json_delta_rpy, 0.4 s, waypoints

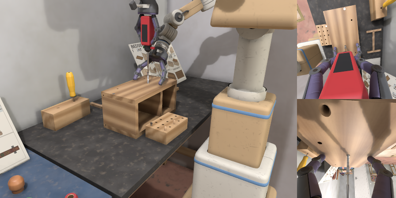R 379 59 163, 0 66 -75, -100 1 0, 111, tips 0 -64 146, 0 64 146. L 378 66 323, 2 2 -100, 99 -14 2, 34, tips 0 23 144, 0 -28 145. Base. Camera -139 829 430, 52 -78 -36, -83 -56 0

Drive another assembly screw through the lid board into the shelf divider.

{"right": {"position": {"x": -0.5, "y": -2.8, "z": -13.3}, "rotation": {"roll": -1.2, "pitch": 0.1, "yaw": -0.5}, "grip": 0.76, "thumb": {"thumb_x": 0.0, "thumb_y": -2.5, "thumb_z": -0.2}, "index": {"index_x": 0.0, "index_y": -6.7, "index_z": 2.0}}, "left": {"position": {"x": 0.3, "y": 0.2, "z": -10.5}, "rotation": {"roll": -0.1, "pitch": 0.0, "yaw": 0.0}, "grip": 0.16, "thumb": {"thumb_x": 0.0, "thumb_y": -43.4, "thumb_z": -28.5}, "index": {"index_x": 0.0, "index_y": 61.0, "index_z": -46.0}}, "base": {"forward": 0.1, "left": 0.0, "turn_left": 0.0}}
